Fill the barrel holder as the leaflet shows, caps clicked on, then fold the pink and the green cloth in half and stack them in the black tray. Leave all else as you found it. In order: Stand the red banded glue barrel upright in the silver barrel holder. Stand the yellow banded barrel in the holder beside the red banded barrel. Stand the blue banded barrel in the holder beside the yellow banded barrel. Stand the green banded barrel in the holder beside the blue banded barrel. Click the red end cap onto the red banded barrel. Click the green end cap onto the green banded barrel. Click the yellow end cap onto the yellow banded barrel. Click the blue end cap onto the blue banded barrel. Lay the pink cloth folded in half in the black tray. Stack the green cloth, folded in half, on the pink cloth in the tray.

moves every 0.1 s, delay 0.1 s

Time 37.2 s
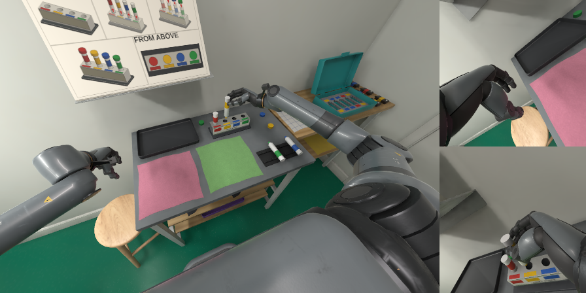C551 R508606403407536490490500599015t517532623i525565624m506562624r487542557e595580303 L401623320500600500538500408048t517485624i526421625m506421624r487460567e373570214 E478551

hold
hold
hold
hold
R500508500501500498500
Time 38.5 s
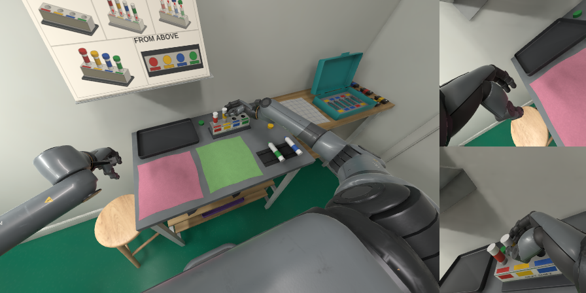C551 R507624404408539492490498599015t517532623i525565624m506562624r487542557e588590303 L401623320500600500538500408048t517485624i526421625m506421624r487460567e373570214 E478551

Rt504527489i499484494r500501499
R499501500
hold
Rt503521493i499488496m500489496
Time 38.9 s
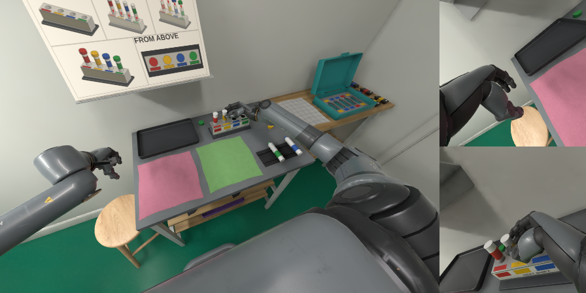C551 R507626404408539492490498600015t517532623i525564624m506562624r486543556e587591303 L401623320500600500538500408048t517485624i526421625m506421624r487460567e373570214 E478551

R500501500t501507498i500496499m500496499
Rt500499500i500501500m500501500
R501500500m500502500
R503499500t500499500i500502500m500502500
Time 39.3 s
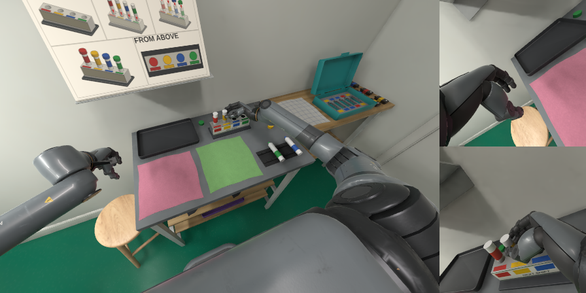C551 R507627404408539492490498600018t517530623i525566624m506563624r486543556e587591303 L401623320500600500538500408048t517485624i526421625m506421624r487460567e373570214 E478551

R513493501t500498500i500502500m500502500
R524486502501499499500t500498500i500503500m500503500
R533483500504496497500t500494500i500505500m500506500r500498504e514490495
R537486496507493496500i500503500r500499505e512493494
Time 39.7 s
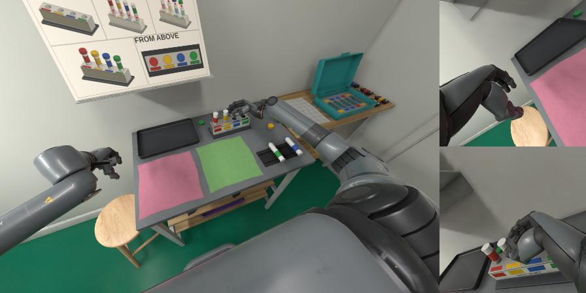C551 R514623404409541491489497599023t517528623i526569624m506566624r486543556e589590302 L401623320500600500538500408048t517485624i526421625m506421624r487460567e373570214 E478551

R533491492510490494500r500499505
R525498489511488493500t500498500r500499506
R521501488511488493500m500501500r500499505
R520502488512488493500r500499504
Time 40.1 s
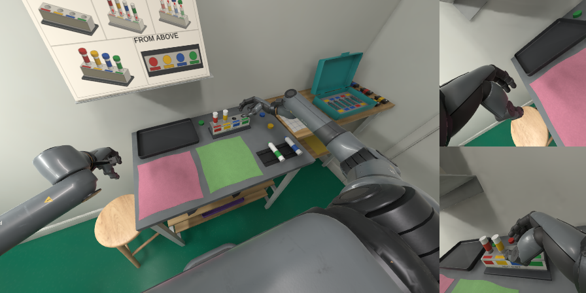C551 R528620400415551485473484595031t517523623i526571624m506571624r487541563e593588299 L401623320500600500538500408048t517485624i526421625m506421624r487460567e373570214 E478551

R520501488512488493500
R520501487512488492500r500500501
R520502487512488492500
R520502488512488493500
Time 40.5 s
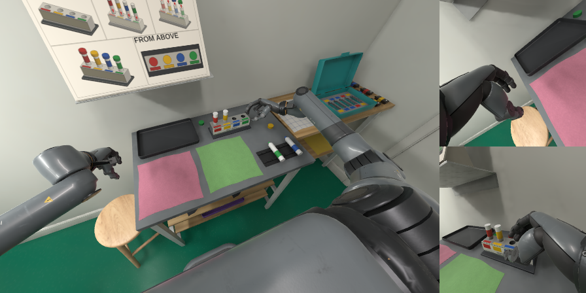C551 R537621395425564482455471584032t517523623i526571624m506571624r487540566e595588297 L401623320500600500538500408048t517485624i526421625m506421624r487460567e373570214 E478551

R520501488512488493500
R520501487511488492500
R520502487511488492500
R520502487512488492500
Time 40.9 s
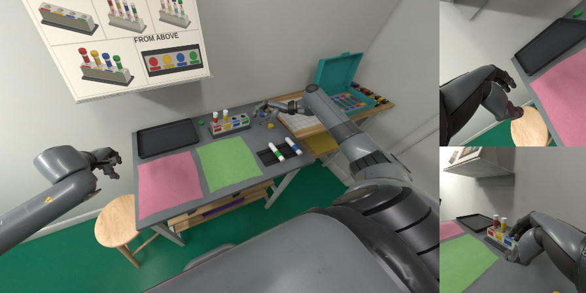C551 R546622389436575482437463568032t517523623i526571624m506571624r487540566e597586296 L401623320500600500538500408048t517485624i526421625m506421624r487460567e373570214 E478551

R520501487512488493500
R520501486511488493500e508492496
R520502486512488492500
R520502486512488492500
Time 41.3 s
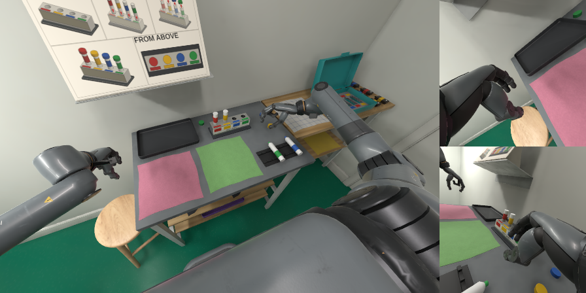C551 R555623383449585486422460549032t517523623i526571624m506571624r487540566e600584294 L401623320500600500538500408048t517485624i526421625m506421624r487460567e373570214 E478551

R519502486511488493500
R520501487512488493500
R520502486512488492500
R520502486512488492500
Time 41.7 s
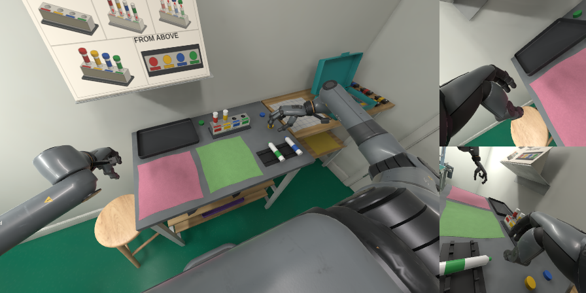C551 R564625378461592495411463526032t517523623i526571624m506571624r487540566e604582290 L401623320500600500538500408048t517485624i526421625m506421624r487460567e373570214 E478551

R520502486511488492500
R520502486511488492500
R520503486512488493500
R520503485512488493500e510492486
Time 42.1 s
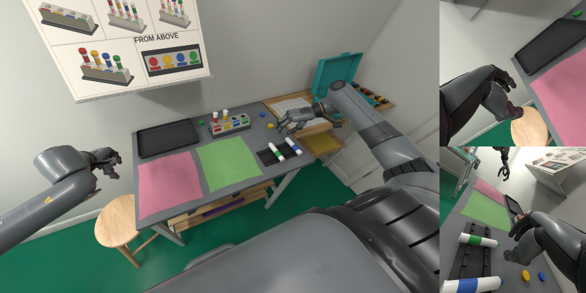C551 R574626372472596506404472503032t517523623i526571624m506571624r487540566e607579285 L401623320500600500538500408048t517485624i526421625m506421624r487460567e373570214 E478551

R520502485512488492500
R520502486512488492500
R520503486512489493500
R520504486511489493500
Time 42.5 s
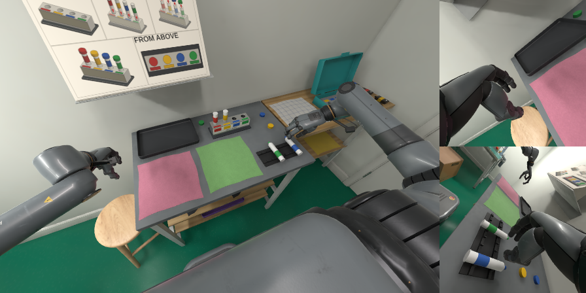C551 R583627366481596520403485481032t517523623i526571624m506571624r487540566e612576279 L401623320500600500538500408048t517485624i526421625m506421624r487460567e373570214 E478551

R520506486511489493500
R518510487510490493500
R511515492506493495500
R504517497503497498500
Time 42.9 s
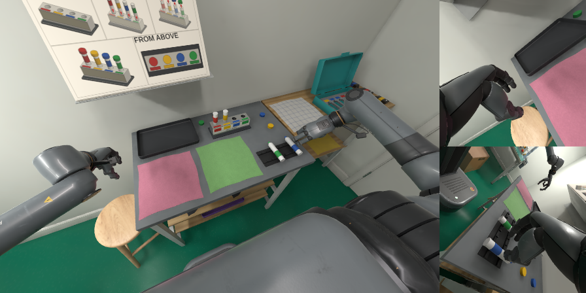C551 R591630361487593533406499465032t517523623i526571624m506571624r487540566e614576271 L401623320500600500538500408048t517485624i526421625m506421624r487460567e373570214 E478551

R501513500
R500507500
R500503499
R500502499
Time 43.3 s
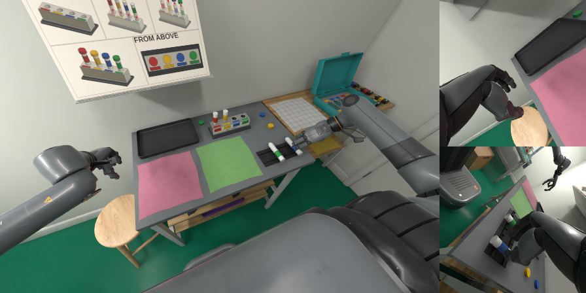C551 R592635361487593534407500464032t517523623i526571624m506571624r487540566e614578270 L401623320500600500538500408048t517485624i526421625m506421624r487460567e373570214 E478551

hold
hold
R499510498500499500500
R499519497t500501500i500498500m500498500e498504501
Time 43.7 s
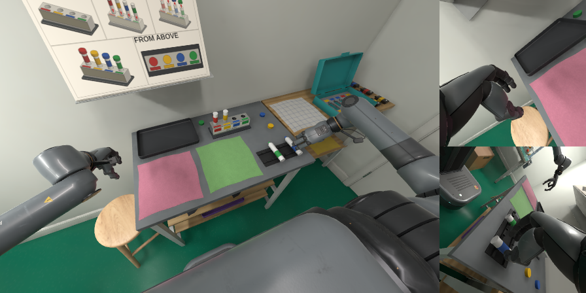C551 R592636361487593534407500464032t517523623i526571624m506571624r487540566e614578270 L401623320500600500538500408048t517485624i526421625m506421624r487460567e373570214 E478551

R499521497t500503500i500496500m500495500
R499518499
R499510499t500503500i500496500m500495500
R500502500t500503500i500496500m500495500
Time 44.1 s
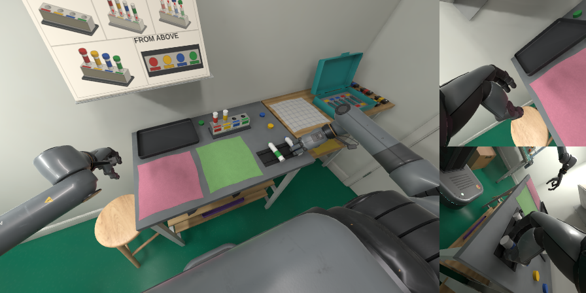C551 R591645360487593534407500463025t517525623i525568624m506567624r487540566e612581270 L401623320500600500538500408048t517485624i526421625m506421624r487460567e373570214 E478551

Ri500496500m500495500
R500500500t500498500i500496500m500495500
Ri500496500m500501500
Ri500496500
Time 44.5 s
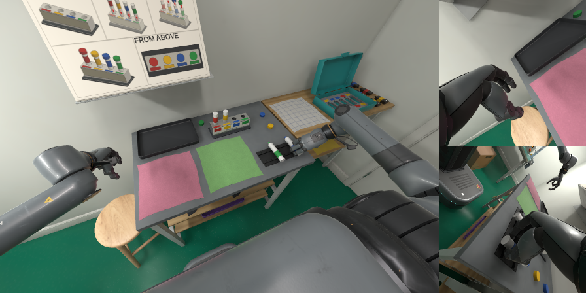C551 R591645360487593534407500463021t517525623i525563624m506562625r487540566e612581270 L401623320500600500538500408048t517485624i526421625m506421624r487460567e373570214 E478551

Rt500501500i500501500m500499499
Rt501512498i500495498m500493498r500500499
R501498500t502524493i499489496m500487495r500500497
R501487500t503531489i499485495m500483493
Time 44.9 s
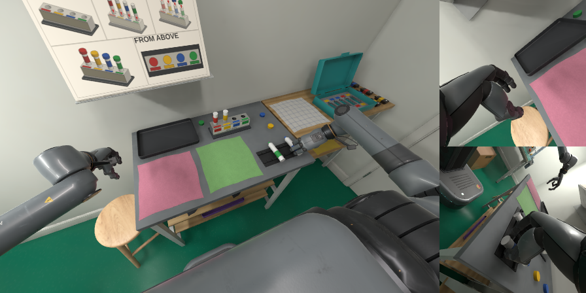C551 R591645360487593534407500463019t517527623i525562624m506562624r487540566e612581270 L401623320500600500538500408048t517485624i526421625m506421624r487460567e373570214 E478551

R500475501499500501500t503529489i499485494r500500497
R495470503497503502500t503530489i499484494r500500497
R490471507494506504500m500485493r500500497
R486478511490508506500r500500497
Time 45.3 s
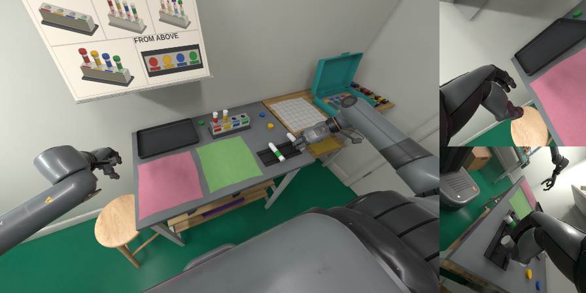C551 R590634361486594532406497466016t517528623i525561624m506560624r487540562e614578270 L401623320500600500538500408048t517485624i526421625m506421624r487460567e373570214 E478551

R483487515488510507500e495497520
R481492516487512507500r500501497e494499520
R481492515487512508500e493501518
R482491514488512508500
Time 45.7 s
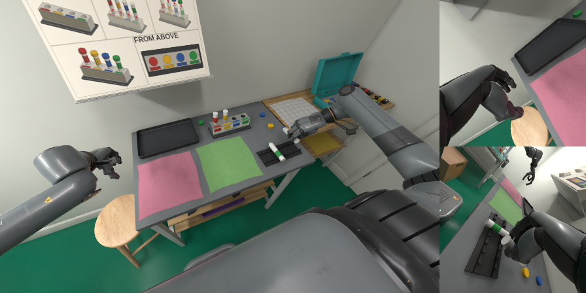C551 R582629366480596517403482484016t517528623i525561624m506560624r487541558e612577278 L401623320500600500538500408048t517485624i526421625m506421624r487460567e373570214 E478551

R482491515488512507500r500501499
R481492515488512508500
R481493515488512508500
R482493515488512507500
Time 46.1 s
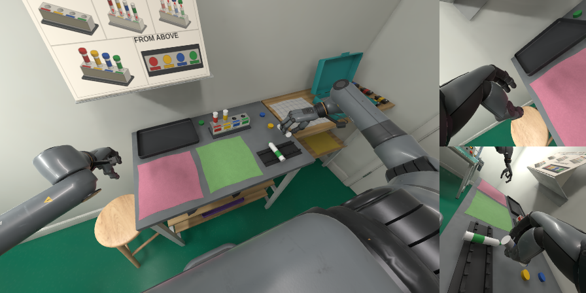C551 R574625372470595503405469506016t517528623i525561624m506560624r487542557e608578285 L401623320500600500538500408048t517485624i526421625m506421624r487460567e373570214 E478551

R482492515488512507500
R482492514488512508500
R481492514488512508500
R481493514488512508500
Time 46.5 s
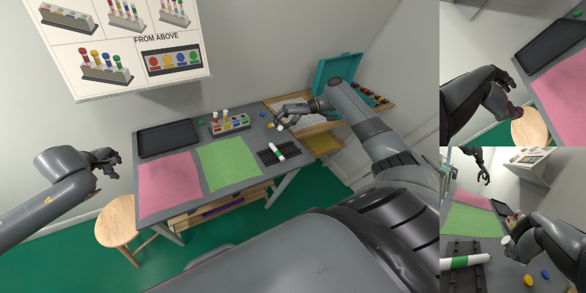C551 R565621378458590491412462529016t517528623i525561624m506560624r487542557e604580291 L401623320500600500538500408048t517485624i526421625m506421624r487460567e373570214 E478551

R482493514488512508500
R482493514488512507500
R482492514488511507500e495499508
R482492514488512508500
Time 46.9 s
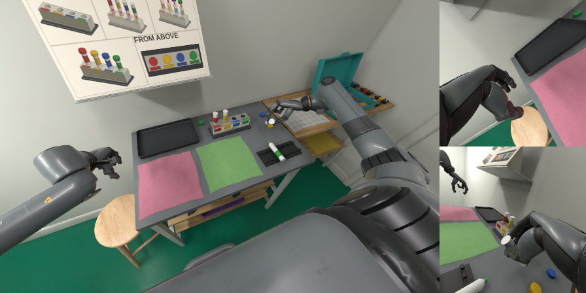C551 R557618384446582483424461551016t517528623i525561624m506560624r487542557e601582295 L401623320500600500538500408048t517485624i526421625m506421624r487460567e373570214 E478551

R482493514488512508500
R481493513488512507500
R482493513488512507500
R482493513488512508500
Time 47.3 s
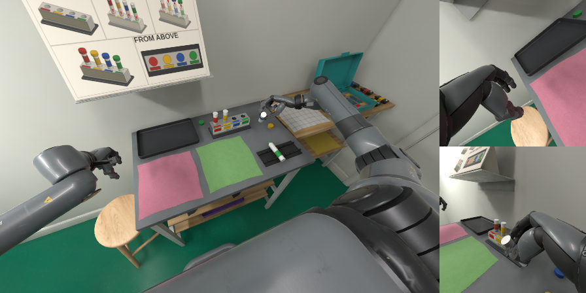C551 R548615390434572479439465571016t517528623i525561624m506560624r487542557e599582297 L401623320500600500538500408048t517485624i526421625m506421624r487460567e373570214 E478551

R482493514488512508500
R481493513487512508500
R481493513487512507500
R482493513488513507500
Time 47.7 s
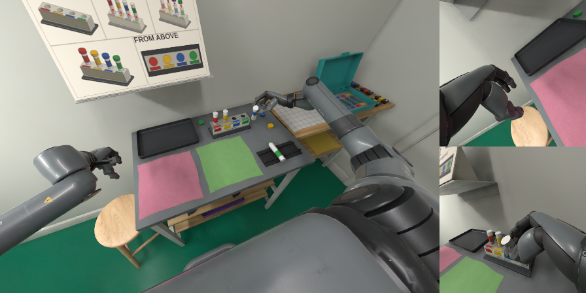C551 R540611396422559479457474586016t517528623i525561624m506560624r487542557e597583298 L401623320500600500538500408048t517485624i526421625m506421624r487460567e373570214 E478551

R482493512488513507500
R482493512488512508500e501495502
R481493513488512508500
R479494514488512507500
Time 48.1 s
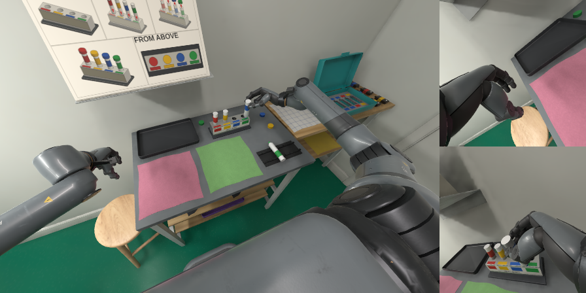C551 R531608402412546484476487596016t517528623i525561624m506560624r487542557e597582299 L401623320500600500538500408048t517485624i526421625m506421624r487460567e373570214 E478551

R477496514489511507500
R477499512493508505500
R479503509497504502500t504530488i499486495r500501499
R486503506499501500500
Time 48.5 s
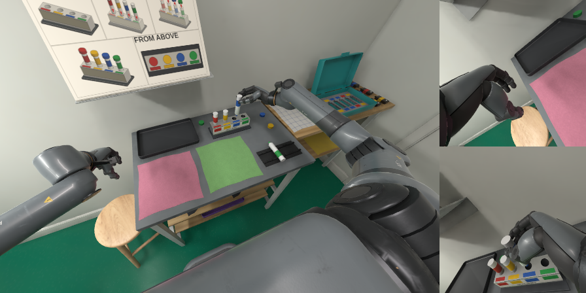C551 R521606408407536491490499599016t517528623i525561624m506560624r487542557e595581302 L401623320500600500538500408048t517485624i526421625m506421624r487460567e373570214 E478551

R493502503
R498501501
hold
R500499500
hold
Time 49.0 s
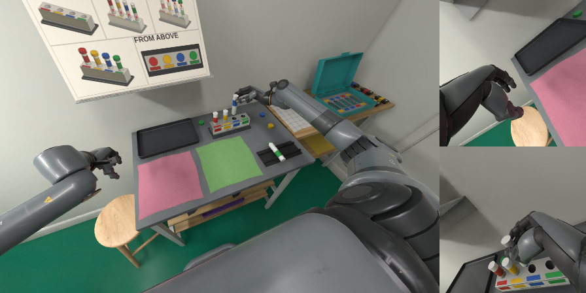C551 R519607409407536491490500600016t517529623i525561624m506560624r486543556e592582305 L401623320500600500538500408048t517485624i526421625m506421624r487460567e373570214 E478551

R500501500
R501507500501500498500
R501515500502500496500
R501521500
R500524500
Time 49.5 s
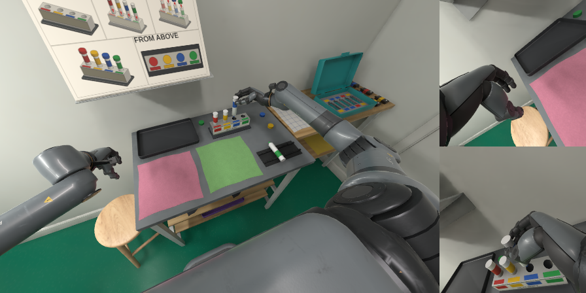C551 R519611409408539491490499600016t517529623i525561624m506560624r486543556e592582305 L401623320500600500538500408048t517485624i526421625m506421624r487460567e373570214 E478551

R500525500
R500524500
R499520499
R499515499e495504501
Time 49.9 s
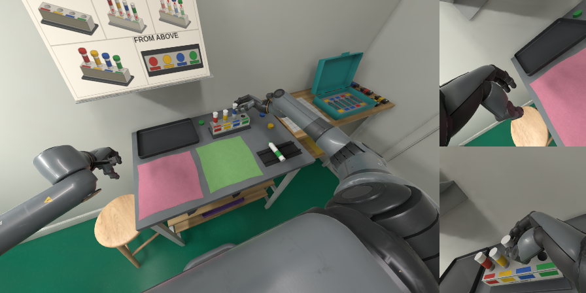C551 R519621410408539491490499600016t517529623i525561624m506560624r486543556e588588304 L401623320500600500538500408048t517485624i526421625m506421624r487460567e373570214 E478551

R500508500
hold
hold
hold
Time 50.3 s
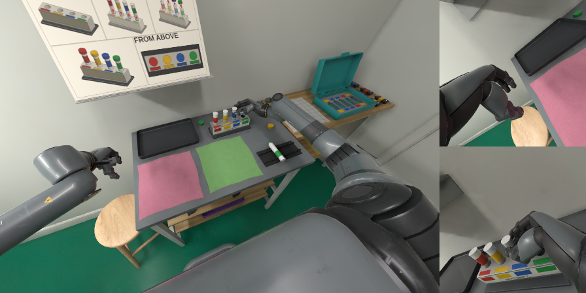C551 R519626410408539492490499600016t517529623i525561624m506560624r486543556e586589305 L401623320500600500538500408048t517485624i526421625m506421624r487460567e373570214 E478551

hold
Rt501516496i499492498m500492497
R501499500t501500500i500499500m500499500
R502499500t500499500i500501500m500501500
R504498500t500499500i500502500m500502500
R513493501t500499500i500502500m500502500
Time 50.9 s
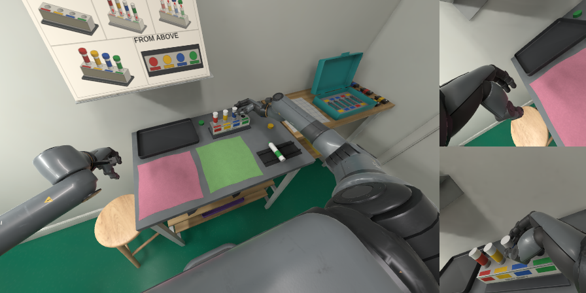C551 R519625410409539492490499600019t518526624i525562625m506561625r486543556e586589305 L401623320500600500538500408048t517485624i526421625m506421624r487460567e373570214 E478551

R523487501501500499500t500501500i500500499m500500499
R530485497504497497500t500495500i501506500m500507500r500499502
R531486492507492495500t500496500i501507500m500508500r500499505
R524492488510489494500r500499505
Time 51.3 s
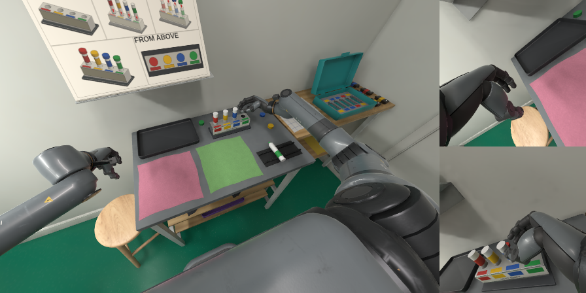C551 R528621409409542491489496599023t517525624i525565624m506564624r486543556e590587303 L401623320500600500538500408048t517485624i526421625m506421624r487460567e373570214 E478551

R515498485512488493500m500503500r500499505
R511502484512488493500t499500500r500499505
R510501484512488493500r500499505
R510502483512488493500
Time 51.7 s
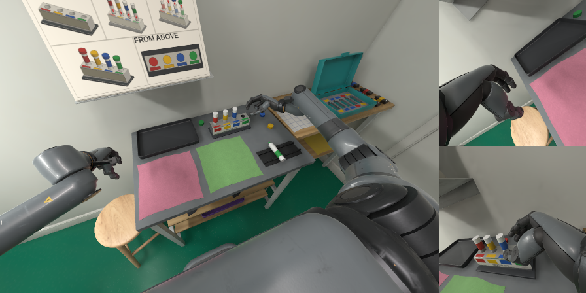C551 R536619403416553485471482594032t517522624i526571625m506571625r487541563e593587301 L401623320500600500538500408048t517485624i526421625m506421624r487460567e373570214 E478551

R510502483512488493500
R510502483512488492500e508495495
R510502482511488492500
R509501482511488493500
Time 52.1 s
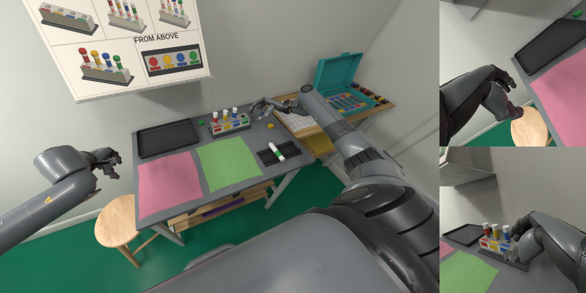C551 R541621396427565482452470583032t517522624i526571625m506571625r487541566e595586298 L401623320500600500538500408048t517485624i526421625m506421624r487460567e373570214 E478551

R509501483512488493500
R509501483512488493500
R510502482512488493500
R510502482512488493500
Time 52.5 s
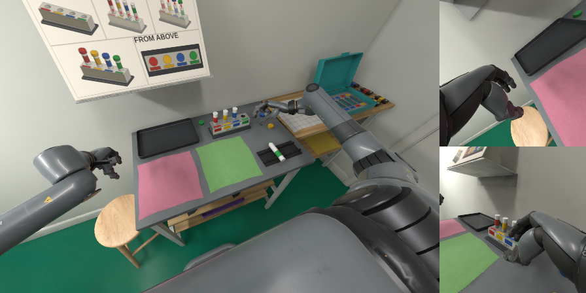C551 R545622388438576482435462566032t517522624i526571625m506571625r487541566e599585295 L401623320500600500538500408048t517485624i526421625m506421624r487460567e373570214 E478551

R510502482511488492500
R510502482511488492500
R510502482512488493500
R509502482512488493500
